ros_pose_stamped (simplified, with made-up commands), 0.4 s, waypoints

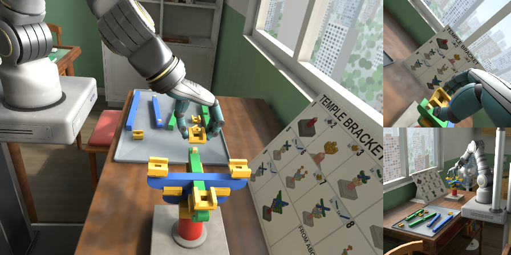R 464 -262 231, 9 0 -100, 100 3 9, 28, tips 13 19 104, 20 59 105, 6 59 105. Base. Camera 398 -684 493, 11 85 -51, 99 -7 10
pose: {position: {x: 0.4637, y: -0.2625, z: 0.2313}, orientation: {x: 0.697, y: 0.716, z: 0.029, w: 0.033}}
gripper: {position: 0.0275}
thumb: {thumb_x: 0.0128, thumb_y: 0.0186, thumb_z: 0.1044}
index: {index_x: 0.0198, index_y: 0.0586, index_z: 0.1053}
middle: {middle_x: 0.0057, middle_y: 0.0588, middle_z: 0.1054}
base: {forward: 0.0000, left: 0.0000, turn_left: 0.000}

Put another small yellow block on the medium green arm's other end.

pose: {position: {x: 0.4656, y: -0.2630, z: 0.2113}, orientation: {x: 0.698, y: 0.715, z: 0.025, w: 0.038}}
gripper: {position: 0.0138}
thumb: {thumb_x: 0.0138, thumb_y: 0.0298, thumb_z: 0.1021}
index: {index_x: 0.0191, index_y: 0.0524, index_z: 0.1042}
middle: {middle_x: 0.0055, middle_y: 0.0541, middle_z: 0.1041}
